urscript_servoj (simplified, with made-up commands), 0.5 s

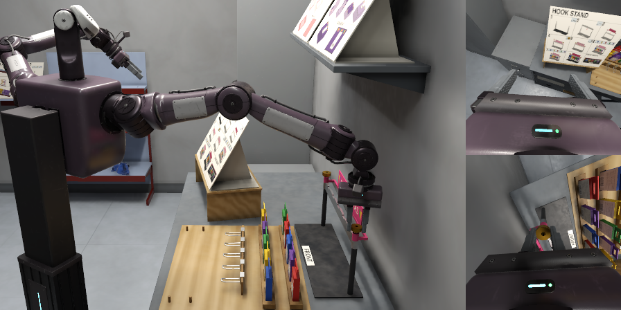R joints -47 113 -43 39 4 66 -85, 259 -832 225, -1 0 -100, -26 96 0, 28. L joints 143 59 -122 97 -54 31 97, 587 220 511, 48 -50 -72, -72 -69 0, 110. Torso joints 850. Base. Camera -864 -1111 827, 81 48 -33, 51 -86 0
right: servoj([-0.8182, 1.9743, -0.7443, 0.6844, 0.0713, 1.1552, -1.4795])
right: rq_move(191)
left: servoj([2.5036, 1.0218, -2.1207, 1.6860, -0.9364, 0.5490, 1.6910])
left: rq_move(0)
set_torso([0.850])
set_base([0.000, 0.000, 0.0000])

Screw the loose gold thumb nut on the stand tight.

right: servoj([-0.8360, 1.9457, -0.5397, 0.6429, -0.3756, 1.1498, -0.7914])
right: rq_move(196)
left: servoj([2.5046, 1.0240, -2.1213, 1.6860, -0.9371, 0.5498, 1.6893])
set_base([0.000, 0.000, 0.0001])
